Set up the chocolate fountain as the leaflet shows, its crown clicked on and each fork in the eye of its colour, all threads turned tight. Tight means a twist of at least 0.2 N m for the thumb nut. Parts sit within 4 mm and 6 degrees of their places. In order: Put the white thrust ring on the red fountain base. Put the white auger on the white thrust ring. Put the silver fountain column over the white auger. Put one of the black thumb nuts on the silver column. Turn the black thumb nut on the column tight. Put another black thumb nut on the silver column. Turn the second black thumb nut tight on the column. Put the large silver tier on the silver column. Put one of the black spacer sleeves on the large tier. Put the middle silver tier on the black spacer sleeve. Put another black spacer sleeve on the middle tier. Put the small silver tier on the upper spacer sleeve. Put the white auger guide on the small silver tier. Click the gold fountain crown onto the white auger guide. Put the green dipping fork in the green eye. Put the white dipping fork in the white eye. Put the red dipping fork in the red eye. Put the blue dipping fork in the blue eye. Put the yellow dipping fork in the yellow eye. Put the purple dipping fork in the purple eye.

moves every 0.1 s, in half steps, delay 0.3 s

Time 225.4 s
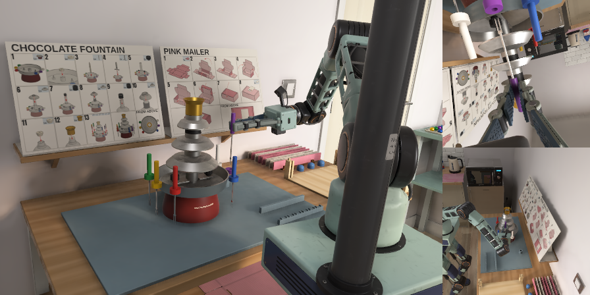C517 R514561513410511458542500409011e575497475

hold
hold
R500506500
R500514500
R500516500
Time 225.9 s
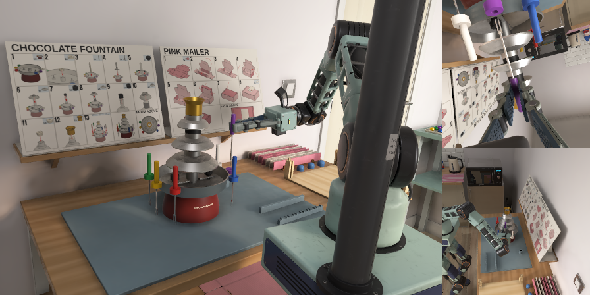C517 R514562513410512458542500409011e575497475

R500514500
R500514500
R500516500
R500530500
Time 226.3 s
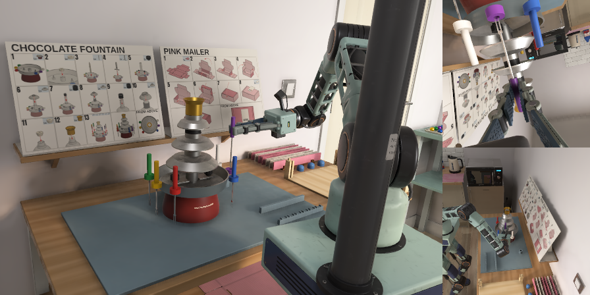C517 R514565513410512458542500409011e576499476

R500548500
R500564500
R500568500
R500564500
